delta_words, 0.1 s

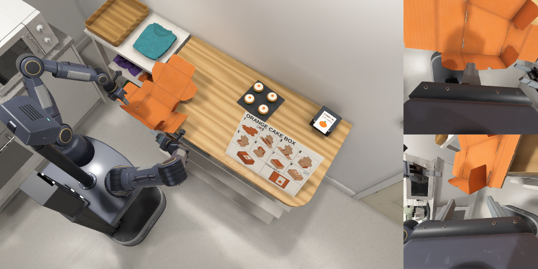R -232 1580 648, -56 52 65, 63 77 -7, 74. L -413 1560 828, 39 91 -16, 77 -42 -48, 0. Base. Camera 1671, 0 93 38, 100 0 0

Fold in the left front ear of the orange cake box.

R left 11 up 11 away 20 tipnear 1 ccw 15 tipright 13 open 36 L left 60 down 8 near 12 tipnear 7 ccw 2 tipright 9 B500500500
